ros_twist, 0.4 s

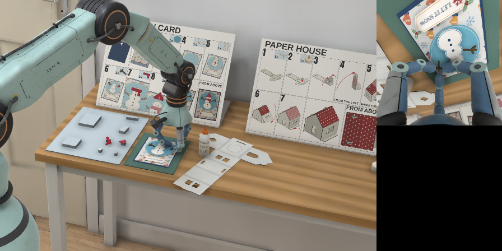R 588 -76 9, 0 0 -100, 59 80 0, 17, tips 0 -16 133, 14 8 132, -14 9 133. Base. Camera -719 -980 1014, 72 47 -50, 57 -82 5

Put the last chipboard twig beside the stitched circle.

twist: {linear: {x: 0.001, y: 0.000, z: -0.005}, angular: {x: 0.00, y: 0.00, z: 0.00}}
gripper: {position: 0.012}
thumb: {thumb_x: 0.000, thumb_y: 0.011, thumb_z: -0.001}
index: {index_x: -0.008, index_y: -0.006, index_z: 0.000}
middle: {middle_x: 0.011, middle_y: -0.005, middle_z: 0.000}
cmd_vel: {linear: {x: 0.000, y: 0.000}, angular: {z: 0.000}}
